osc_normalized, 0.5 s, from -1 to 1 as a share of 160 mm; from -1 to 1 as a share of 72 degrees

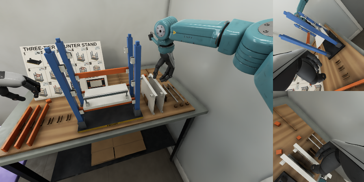R 630 -265 987, 0 45 -89, 0 -89 -45, 27, tips 16 26 124, 22 68 125, 5 68 125. L 614 281 1004, 31 1 -95, -24 97 -7, 25, tips 15 -27 124, 22 -67 126, 4 -67 125. Base. Head -16 38. Camera 191 -24 1280, 76 -22 -61, -27 -96 0

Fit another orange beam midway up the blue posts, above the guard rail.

[0.000, 0.000, 0.000, 0.000, 0.000, 0.000, 0.43, 0.000, 0.000, 0.000, 0.000, 0.000, 0.000, 0.000, 0.000, 0.000, 0.075, 0.218, -0.642, 0.053, -0.020, -0.175, 0.47, 0.000, 0.000, 0.000, 0.000, 0.000, 0.000, 0.000, 0.000, 0.000, 0.000, 0.000, 0.000, 0.000, 0.000]
